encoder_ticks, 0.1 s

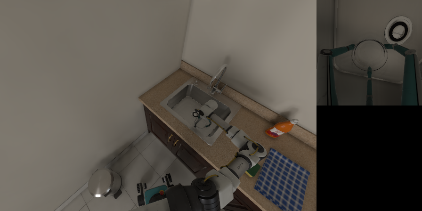R joints 49 75 -54 99 77 -83 96, 510 -536 771, 0 0 -100, 26 -97 0, 99, tips 0 -55 199, 49 29 199, -48 29 199. Torso joints 306. Base. Head -15 55. Camera 107 -30 1820, 55 -14 -82, -26 -97 -1
2600,2897,1430,3171,2926,1103,3142,99,0,-55,199,49,29,199,-48,29,199,306,0,0,2048,1877,2674

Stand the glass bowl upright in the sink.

2600,2897,1429,3171,2926,1104,3142,103,0,-58,199,51,30,199,-50,30,199,306,0,0,2048,1876,2674
